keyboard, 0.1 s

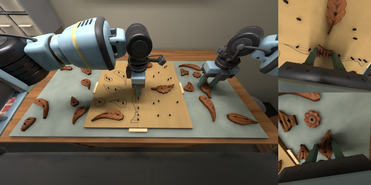R 327 353 294, 1 100 0, 100 -1 -8, 43. L -1 337 263, 1 100 1, -1 1 -100, 47. Base. Head 0 55. Camera 380, 0 82 57, 100 0 0

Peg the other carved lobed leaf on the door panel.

R> x10 L> z15
